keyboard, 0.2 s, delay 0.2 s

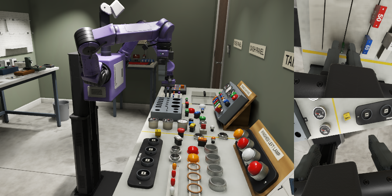R 76 217 1076, 0 100 0, -17 0 -99, 94. L 159 482 1665, 0 100 0, 99 0 -16, 18. Base. Camera 520, 0 29 96, 100 -1 0

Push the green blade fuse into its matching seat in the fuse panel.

-
